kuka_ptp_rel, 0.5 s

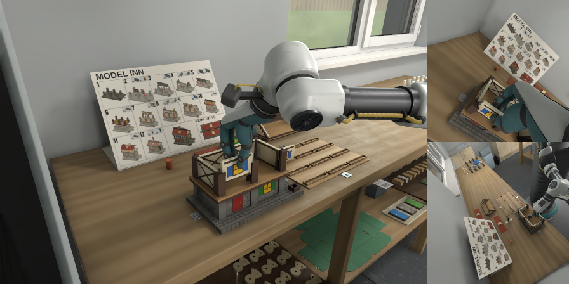R joints 34 -9 60 -41 -78 66, 593 -244 131, 1 -1 -100, 51 -86 1, 4, tips 15 36 125, 24 55 125, 6 55 126, -10 43 56, -22 42 51. Torso joints 463. Base. Camera 673 275 400, -6 -92 -40, -100 7 -2

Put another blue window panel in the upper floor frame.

PTP_REL {A1 -0.19, A2 0.22, A3 -3.45, A4 -0.41, A5 2.81, A6 2.38}
GRIP(0.0)
